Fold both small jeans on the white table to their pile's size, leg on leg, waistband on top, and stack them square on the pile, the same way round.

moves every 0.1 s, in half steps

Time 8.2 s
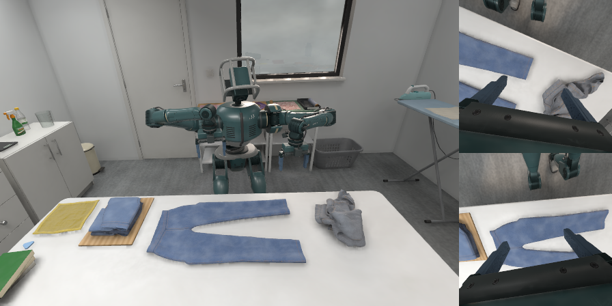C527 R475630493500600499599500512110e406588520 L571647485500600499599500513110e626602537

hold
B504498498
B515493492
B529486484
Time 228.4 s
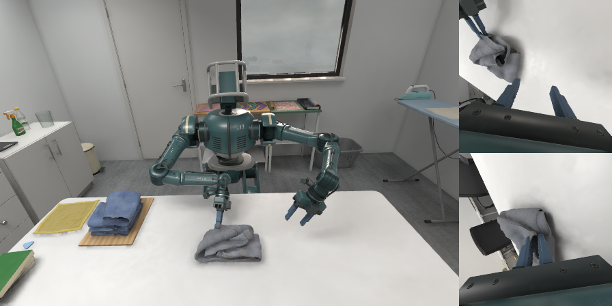C527 R481690435485565425512576563012e415640472 L558668420454589501589546499061e611617489

R500500500500500500497
R500500500500500500497
R500500500500500500497
hold
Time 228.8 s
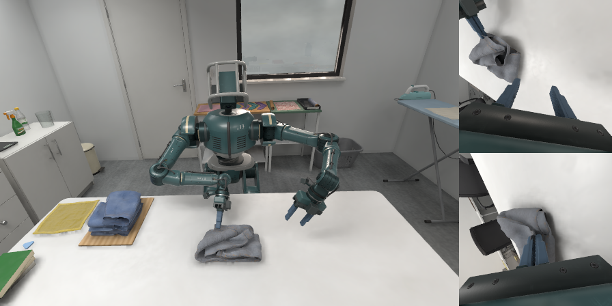C527 R481690435485565425512576563003e415640472 L558668420454589501589546499061e611617489

hold
hold
R500500500500500500497
hold
hold
R500500500500500500505
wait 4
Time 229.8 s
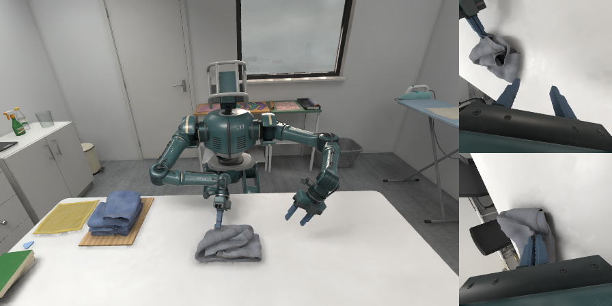C527 R481690435485565425512576563003e415640472 L558668420454589501589546499061e611617489

R500486500505494505500
R502470499509488513500
R505462495510486515500
R508462494510486515500
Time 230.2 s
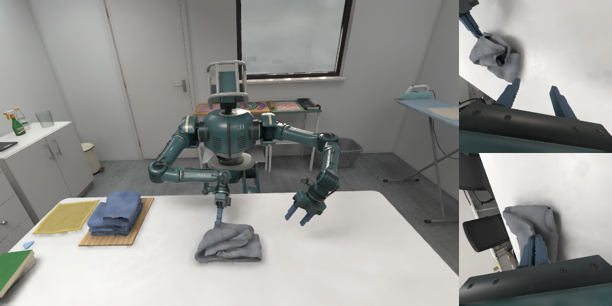C527 R482685434485568428501573569003e415635471 L558668420454589501589546499061e611617489

R508464494510486515500e507462489
R510466492510486515500e511458489
R513468491510486515500e511466491
R513468491512484516500
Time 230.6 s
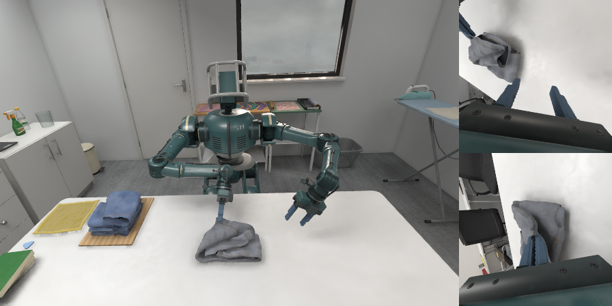C527 R484677433485572432486567573003e417628469 L558668420454589501589546499061e611617489

R515468490512482516500
R518466488514480516500
R523466485516478519500
R528464483516476519500
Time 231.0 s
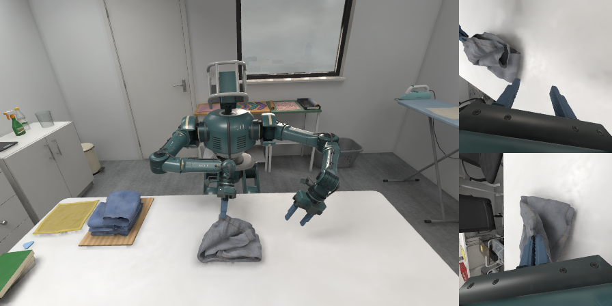C527 R488670430484577438467555576003e420621468 L558668419454589501589546499061e611617489

R530466481516476517500
R530472481516478517500
R530480481514478516500
R532488482514476518500
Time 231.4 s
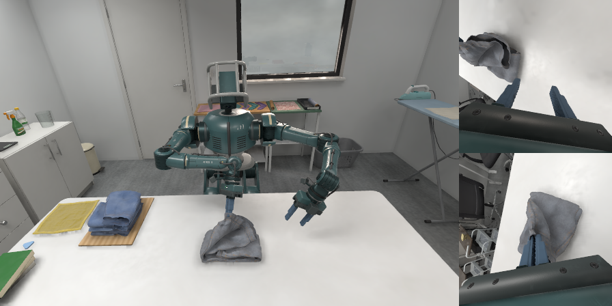C527 R494665426484581444449541575003e427616466 L558668419454589501589546499061e611617489

R532494482514476516500
R533500484515476514500
R535504485515474512500
R537506485515474512500
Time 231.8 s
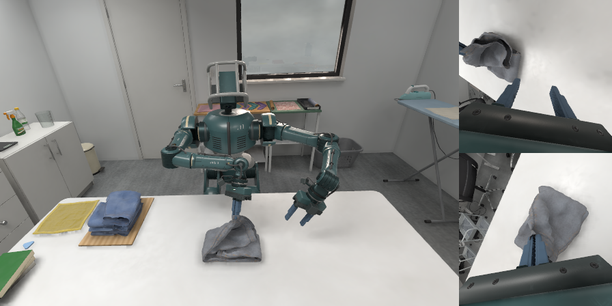C527 R501665423484586451432527568003e435614465 L558668420454589501589546499061e611617489

R537506485515474514500
R537506487515476514500
R534506489515476514500
R532508490515474512500
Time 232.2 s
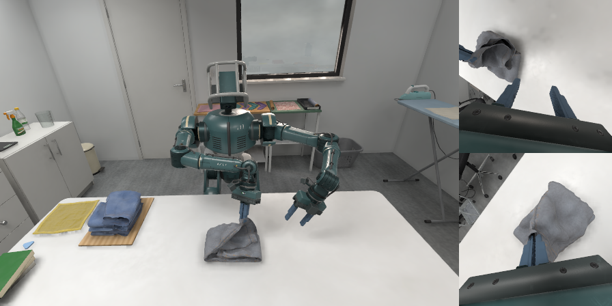C527 R508667420483589458419512558003e445614465 L558668419454589501589546499061e611617489

R527512491516474510500
R527516493514476508500
R525520492512476508500
R522526494512476508500
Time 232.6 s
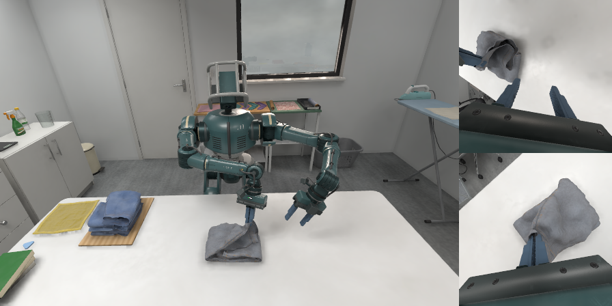C527 R514670418483592465410500543003e452616466 L558668420454589501589546499061e611617489

R520532495514478508500
R520534495514478508500
R519536497512476508500
R515536498511478507500
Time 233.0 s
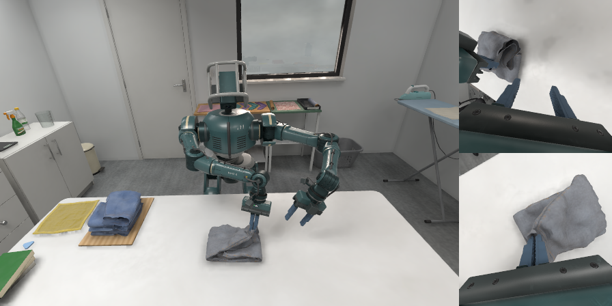C527 R518678418483594471404491527003e460620468 L558668419454589501589546499061e611617489

R509524498507486504500
R504510501
hold
hold
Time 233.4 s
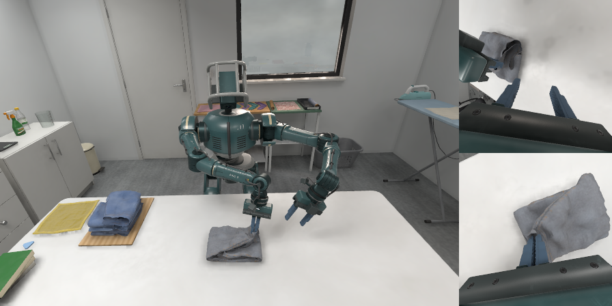C527 R518680418483595473403489524003e462622469 L558668419454589501589546499061e611617489

hold
R502514501502496501500
R503526503504492501500
R505528505504490501500
R507520506504492499510
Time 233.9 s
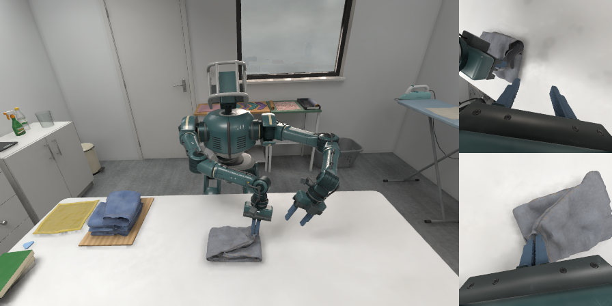C527 R519684418483595474403488519003e463624469 L558668419454589501589546499061e611617489

R510512503503492495500
R510504501502494492518
R513500499501496490500e490496497
R515500500501496490518
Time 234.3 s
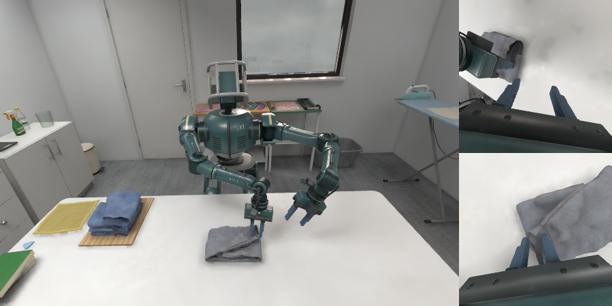C527 R521685418489596475401493515027e462625469 L558668419454589501589546499061e611617489

R515500500503496490500
R515500500503496488507
R519498499501496488500
R521496499501494488500
